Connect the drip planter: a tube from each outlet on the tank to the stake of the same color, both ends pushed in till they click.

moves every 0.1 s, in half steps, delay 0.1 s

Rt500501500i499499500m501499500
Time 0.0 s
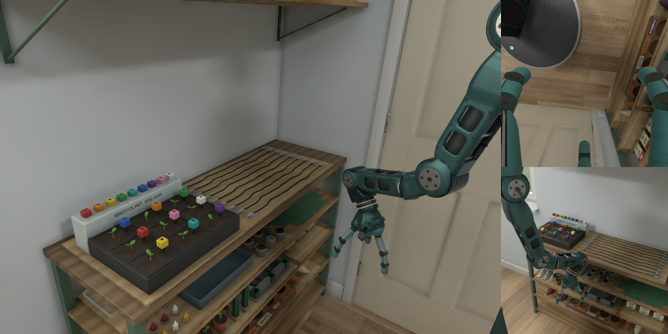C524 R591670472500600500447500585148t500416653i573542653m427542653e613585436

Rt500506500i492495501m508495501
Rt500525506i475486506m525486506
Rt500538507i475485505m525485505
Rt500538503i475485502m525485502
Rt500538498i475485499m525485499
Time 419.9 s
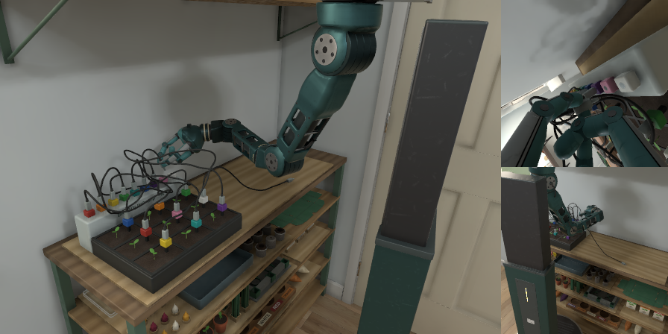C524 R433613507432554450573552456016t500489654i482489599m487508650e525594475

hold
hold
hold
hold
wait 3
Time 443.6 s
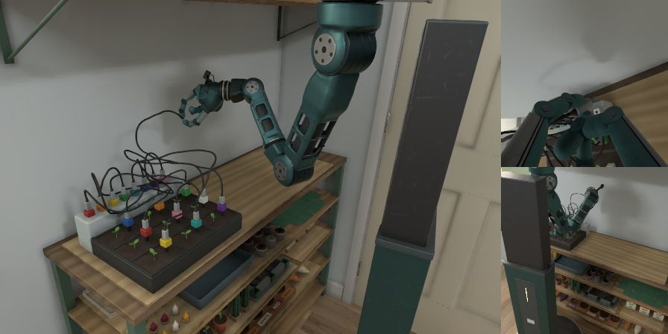C524 R447582523427566519568573506016t500491653i481489599m485509652e530597470

R468588481432484498500
R479592487431490496500
R488590492435494494500
R494578496447496491500
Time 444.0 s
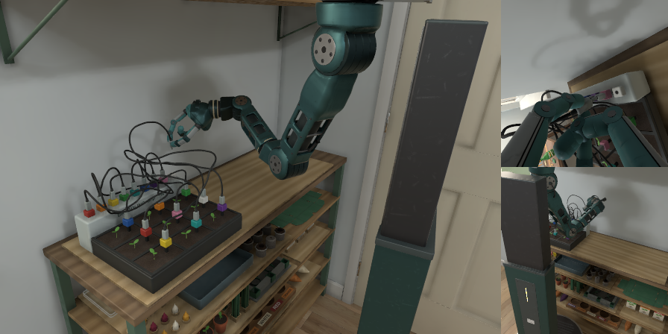C524 R439600517428565475570569479016t500491653i481489599m485509652e528595475

R497558499460498492500
R500532500477500496500
R500512500
hold
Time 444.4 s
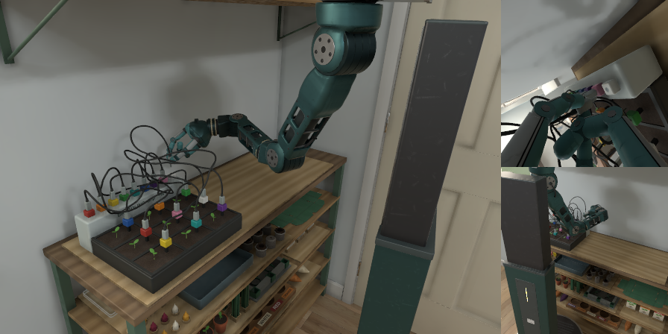C524 R438612516432557455573556461016t500491653i481489599m485509652e526592479

hold
hold
hold
R500502500
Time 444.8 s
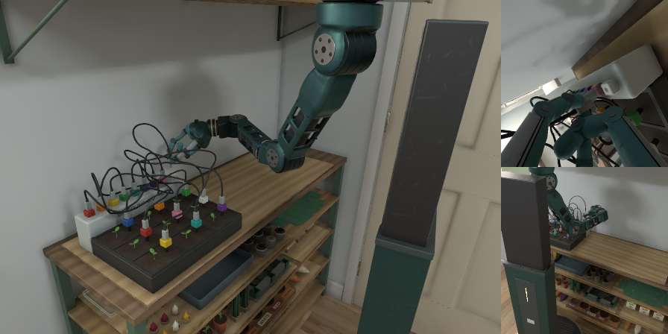C524 R438613515432557455573556461016t500491653i481489599m485509652e526592479

R501514502501500502500
R502528504502500504500
R501528502502500504500
R501522502
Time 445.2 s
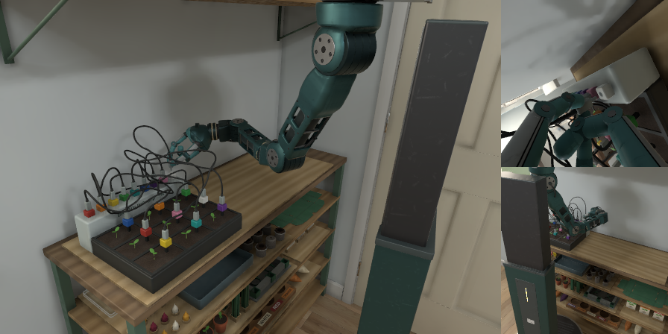C524 R438616516431557455572557461016t500491653i481489599m485509652e526592479

R500518500
R500518500
R500522500500500500500
R500528500
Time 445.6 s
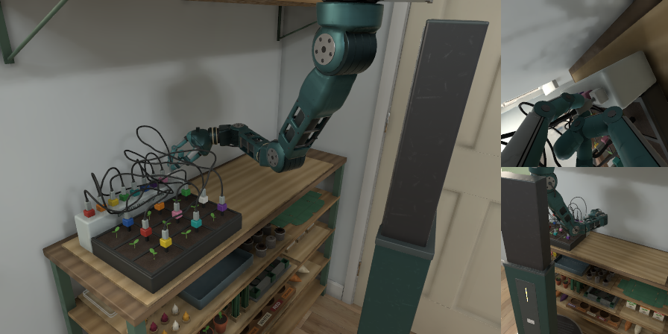C524 R439619516430556455571558461016t500491653i481489599m485509651e526592479

R499524498
R498520496
R497500497
R497492497
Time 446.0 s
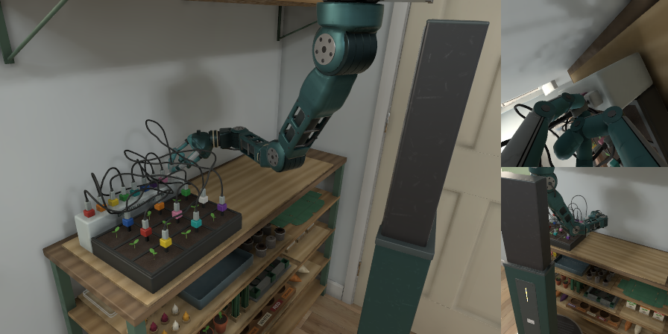C524 R439622516430556455571558461016t500491653i481489599m485509651e526592480

R497492497
hold
hold
hold
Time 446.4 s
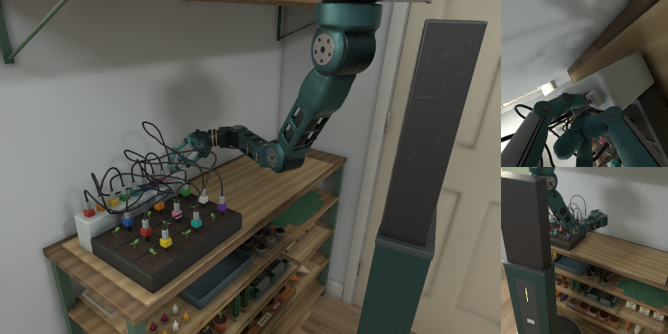C524 R438621516431556455572558461016t500491653i481489599m485509651e526592479

hold
hold
hold
hold
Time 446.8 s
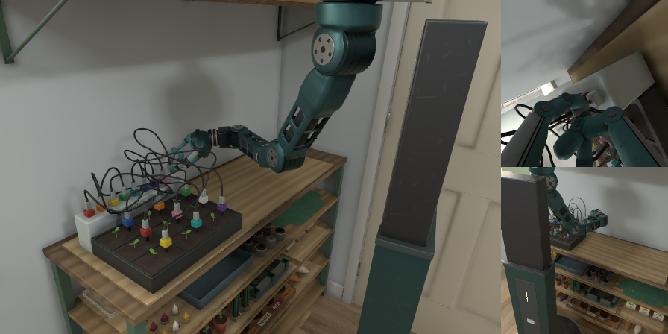C524 R438621516431556455572558461016t500491653i481489599m485509651e526592479

hold
hold
hold
Rt500487503m495503500
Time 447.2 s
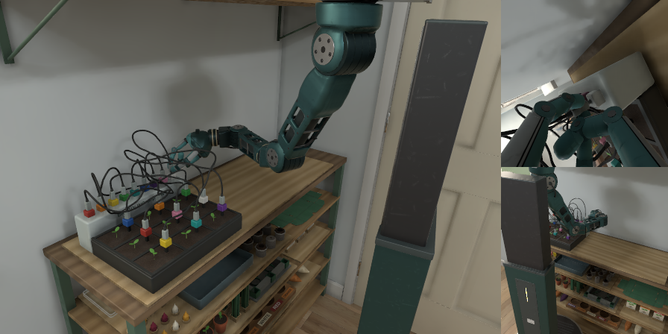C524 R438621516431556455572558461016t500491653i481489599m484509651e526592479

Rt500482501m492505500
Rt500482501m490506501
Rt500483500m495503502
Rt500499497m502499501
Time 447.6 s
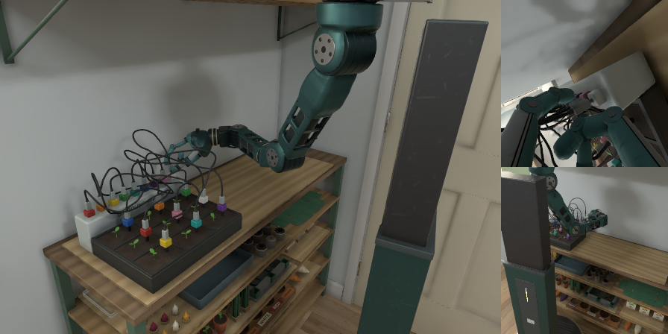C524 R438620516430556455572558461034t500473654i481489599m477514652e526592479

Rt500507496m505497500
Rt500512495
Rt500509496
hold
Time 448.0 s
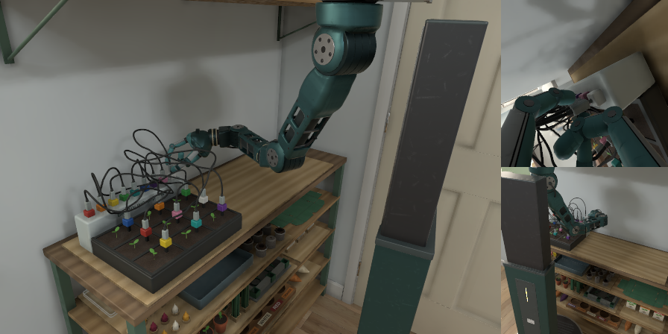C524 R438620516430556455572558461029t500477650i481489599m480512652e526592479

Rt500503498
hold
hold
R497490497491500495500t500500501
R495482493482500492500t500499501
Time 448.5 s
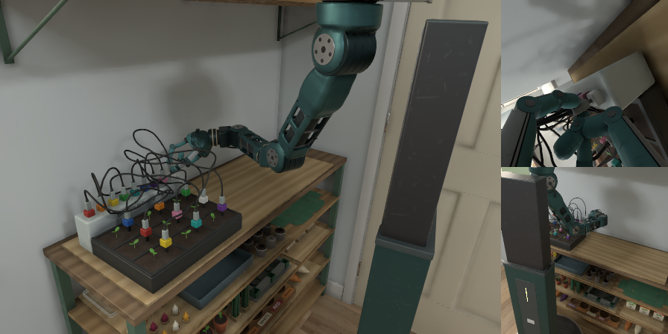C524 R438620516430556455572558461024t500483647i481489599m481511652e526592479

R493478494479500491500
R495482493484500492500
R496488495491500495500
R499496498
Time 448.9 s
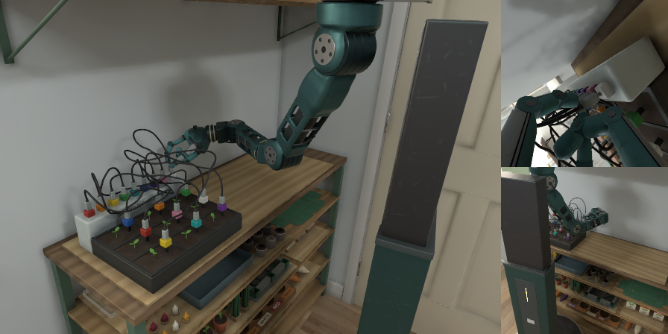C524 R437617514434554448575548454024t500482648i481489599m481511652e524591481

hold
hold
Rt500522495m515492497
Rm521488488
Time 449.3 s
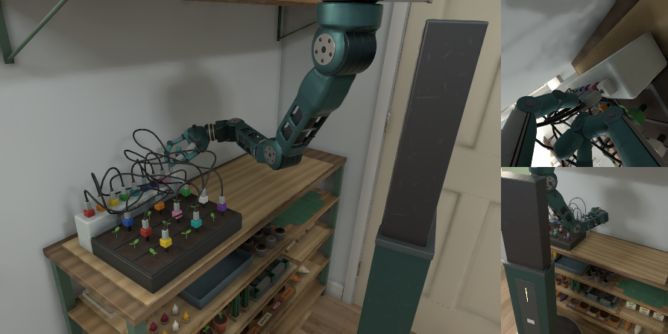C524 R437616514434554447575547454023t500483648i481489599m481511652e524591481

Rt500518495m521488487
Rt500522487m520488486
Rt500525482
Rm521488486
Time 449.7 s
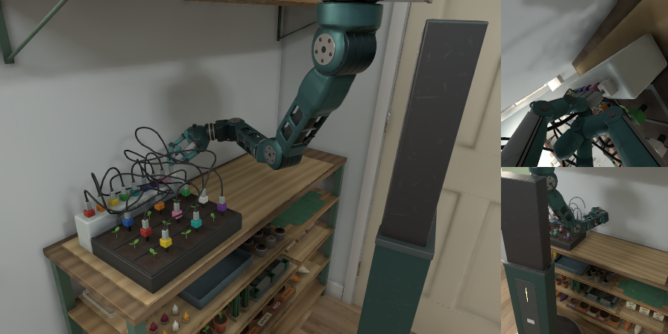C524 R437616515434554448575547453010t500496648i481489599m487507651e524591481

Rm521488485
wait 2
R502508495
R502512495
R503516497
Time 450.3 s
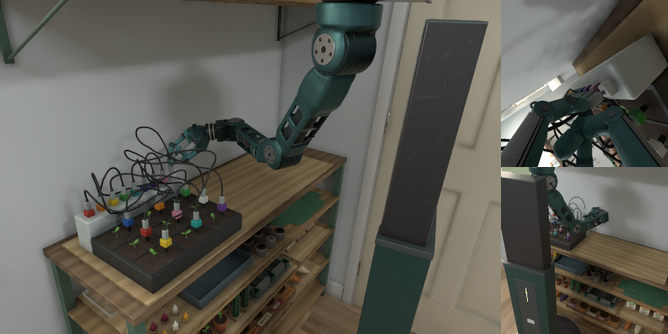C524 R437615515434554448575548454010t500497648i481489599m487508651e524591481

R503520497
R502522495
R502524495
R501524493
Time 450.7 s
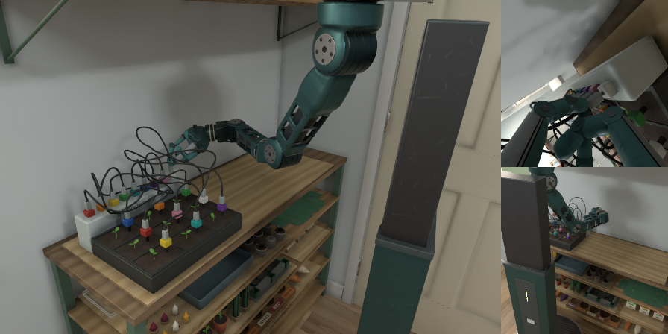C524 R437616515433553448574548453010t500497648i481489599m487508651e524590481

hold
hold
hold
hold
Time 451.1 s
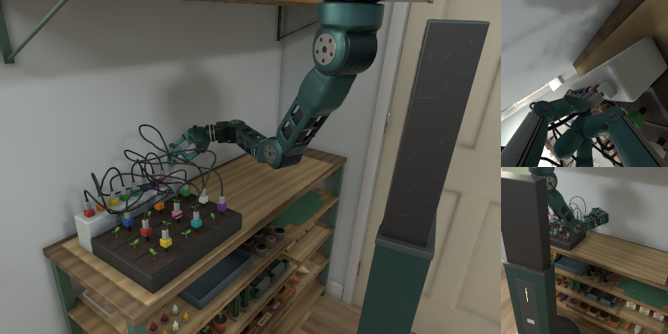C524 R437616515433553448574548453010t500497648i481489599m487508651e524590481

hold
hold
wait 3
R501520493
R501526493
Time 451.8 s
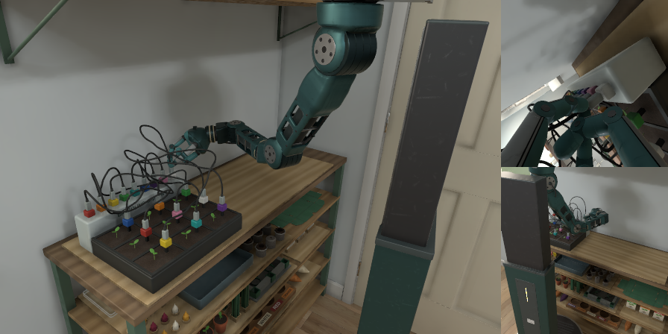C524 R437617515433553448574548453010t500497648i481489599m487508651e524591481

R503530492
R501534493
R501536493
hold
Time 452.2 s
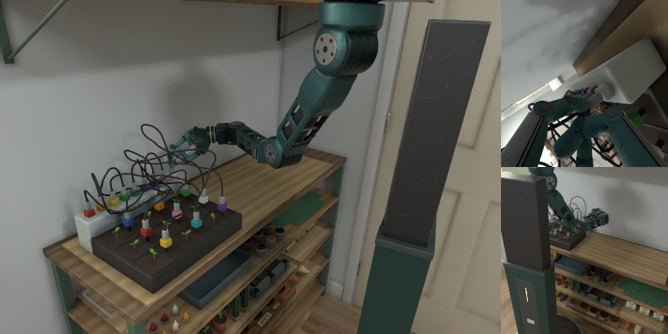C524 R437617515432552448574549453010t500497648i481489599m487508651e524590482

hold
R501528491
R501520491
R501512491
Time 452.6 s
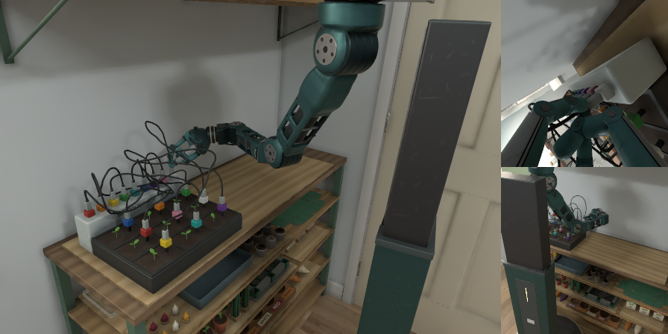C524 R437617515432552448574549453010t500497648i481489599m487508651e524590482

R501504491
R501496491498498496500
R499492492
R500490494
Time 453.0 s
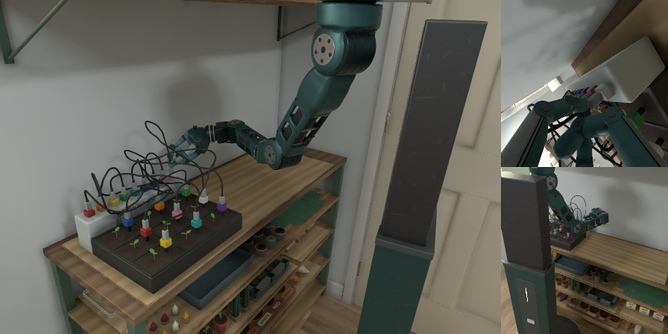C524 R437617515434554448575547453010t500497648i481489599m487508651e524591481

hold
hold
R500490496
R500488496
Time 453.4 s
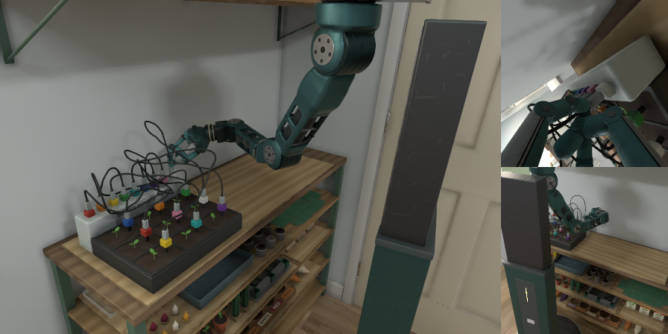C524 R437617515434554448575547454010t500498648i481489599m487508651e524591481

hold
hold
Rt500487504i503502514m489506499
Rt500478505i505503515m490506498
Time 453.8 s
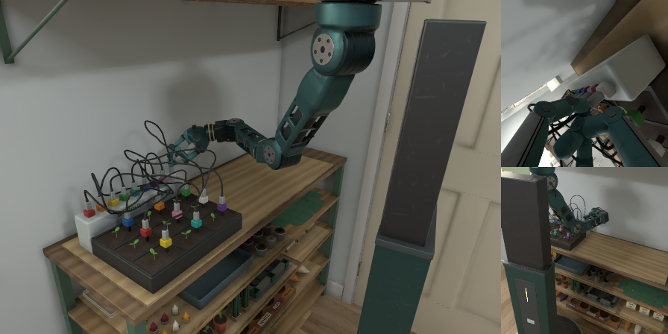C524 R437617515435554448576546454009t500498648i481489599m487507651e524591481

Rt500483501i504503514m489506498
Rt500490500i503502512m495503502
Rt500505498i502501510m501499503
Rt500508498i502501509m504498503
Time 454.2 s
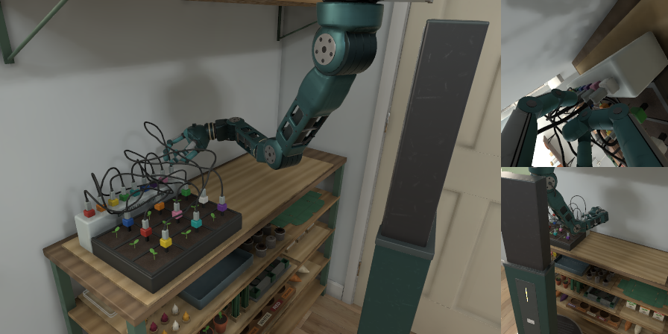C524 R437615514434554447575547454026t500480650i486492617m477513649e524591481

Rt500508498i502501509
Rt500505499i502501509
Ri502501506m502499500
hold
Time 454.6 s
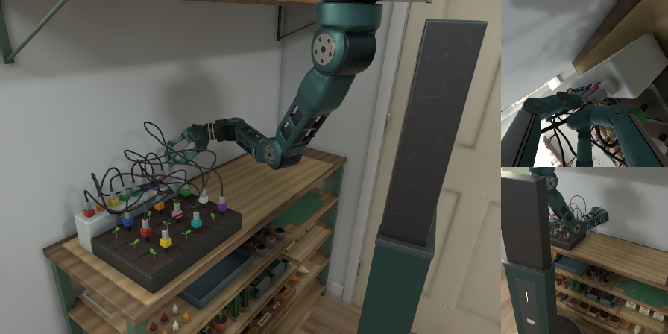C524 R437615514434554447575547454016t500488648i488493629m480511652e524591481

hold
R500500500
R503498503502500499500t500499501
R515486515512504502500t500497502
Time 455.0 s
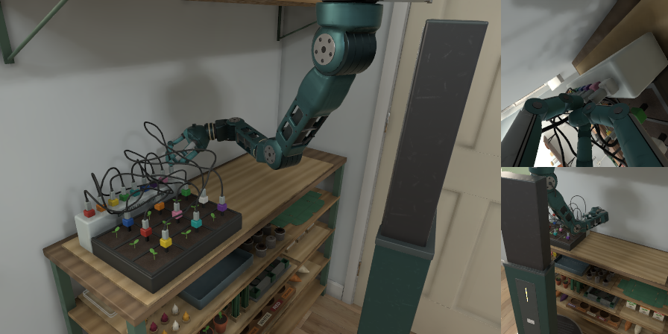C524 R437615514434554447575547454013t500490648i489494631m481511652e524591481

R530472531525510503500t500496503
R545462546538514502500
R553458556545518499500t500498502
R550450553552516496500t500498501
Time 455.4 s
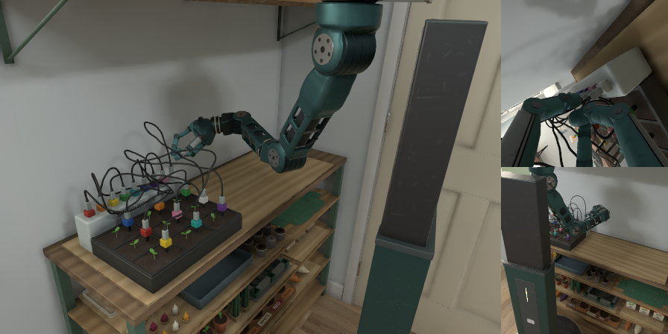C524 R443610521431561461572555458016t500486651i489494631m481511652e528593479

R539440542558514494500
R524430527558512494500
R513428512556510494500
R506434504546506496500
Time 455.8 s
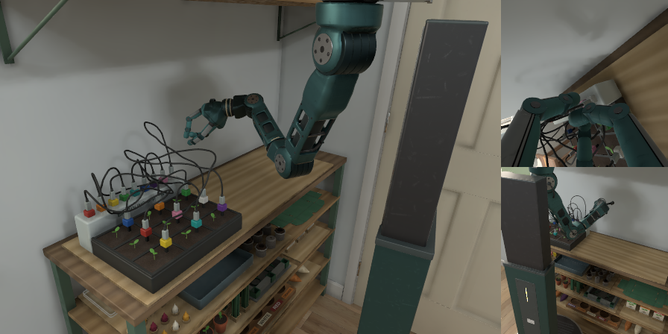C524 R452598531430572497570567475017t500484652i489494631m481511652e532595475

R503448501534504499500
R500472500519502499500
hold
hold
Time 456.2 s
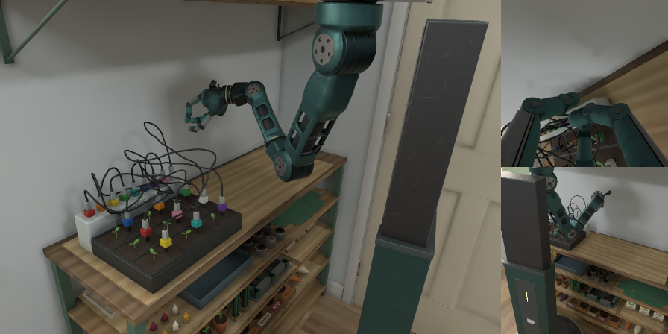C524 R453587532432571518571570491017t500484652i489494631m481511652e531596473

R500500500
hold
R512496504501504502500t500493500i531518521m498501500
R534492510505508502500t500487500i536521521m494504500
R558486515508514503500t500483500i535520515m489506500
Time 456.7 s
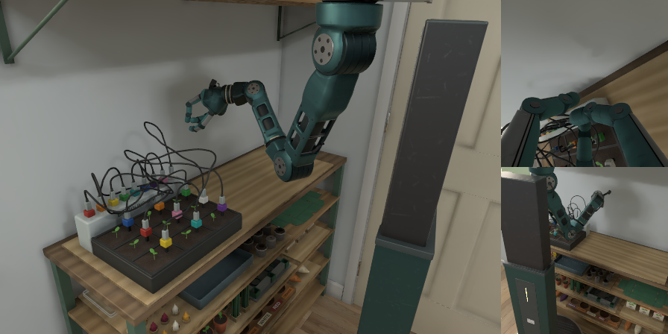C524 R453587533432571519570570490014t500482652i495497638m481511652e532596473

R575482519509518505500t500483500i524514504m486508500
R583480522509522505500t500483500i519511501m484509500
R585480524510522504500t500486500i514508500m487508500
R574482522510520503500
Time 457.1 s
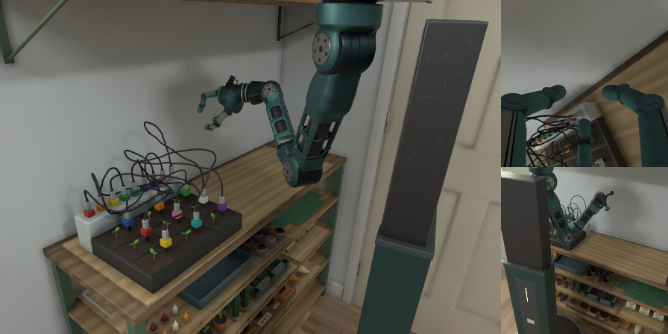C524 R468583537433567532566573486061t500461652i533519653m467519652e538599468

R556486516507516501500
R536492509503510501500
R517496504
hold
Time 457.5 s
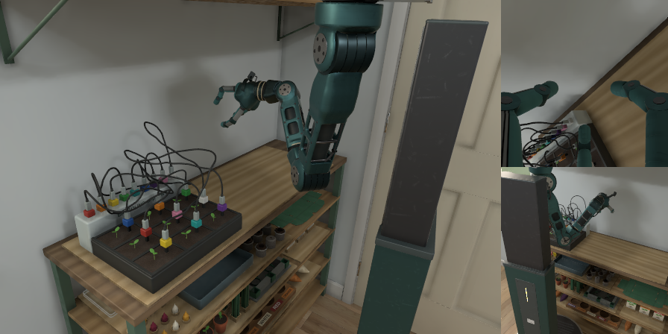C524 R480580541436564543563575482079t500452652i541524652m459524652e542600465

hold
R498500501
hold
hold
hold
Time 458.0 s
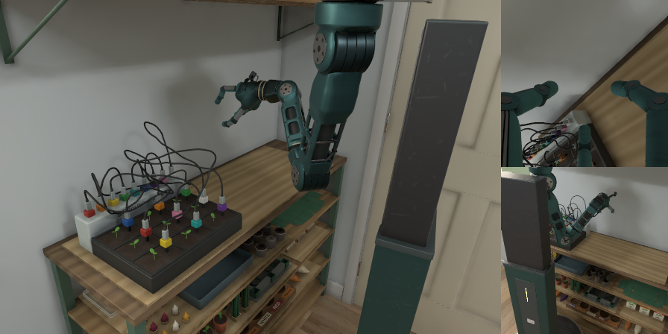C524 R481580541436564543563575482079t500452652i541524652m459524652e542600465

hold
hold
hold
hold
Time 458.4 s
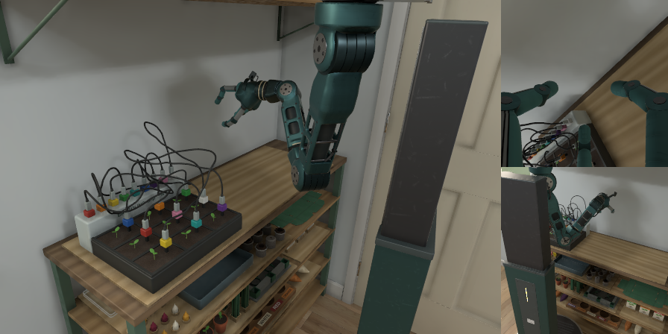C524 R481580541436564543563575482079t500452652i541524652m459524652e542600465

hold
hold
hold
hold
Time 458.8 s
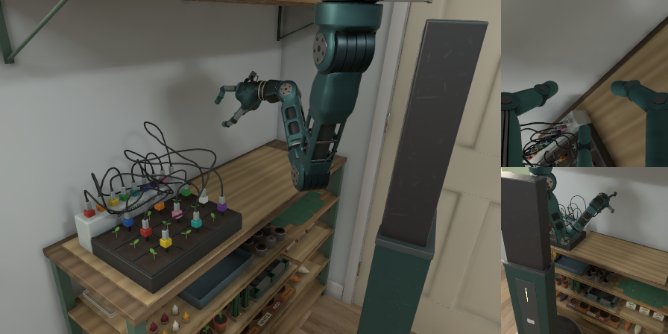C524 R481580541436564543563575482079t500452652i541524652m459524652e542600465

done
